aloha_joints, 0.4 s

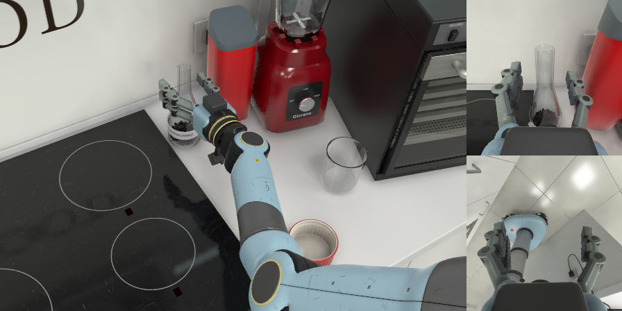R joints 29 0 84 0 -113 0, 515 -241 80, 0 0 -100, 0 -100 0, 104. L joints 17 36 57 -67 -27 102, 575 724 146, 70 71 -7, 71 -70 -5, 69. Torso joints 598. Camera -247 473 922, 65 11 -75, 23 -97 6
[0.301, 0.629, 0.989, -1.171, -0.473, 1.787, 0.66, 0.500, 0.000, 1.475, -0.001, -1.970, 0.000, 1.00, 0.598]

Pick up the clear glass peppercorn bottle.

[0.300, 0.629, 0.991, -1.165, -0.473, 1.780, 0.21, 0.501, 0.000, 1.474, 0.000, -1.970, 0.000, 1.00, 0.598]
